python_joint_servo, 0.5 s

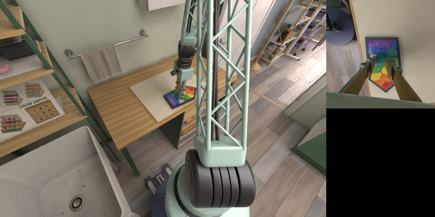R joints 36 40 124 2 15 -111, 546 -369 83, 2 0 -100, 96 -30 2, 39. Torso joints 160. Base. Camera 41 164 784, 51 -38 -77, -60 -80 0
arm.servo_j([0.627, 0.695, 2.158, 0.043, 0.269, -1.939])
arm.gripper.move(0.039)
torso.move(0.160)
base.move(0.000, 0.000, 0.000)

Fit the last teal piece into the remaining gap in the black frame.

arm.servo_j([0.646, 0.702, 2.198, 0.019, 0.240, -2.096])
arm.gripper.move(0.025)
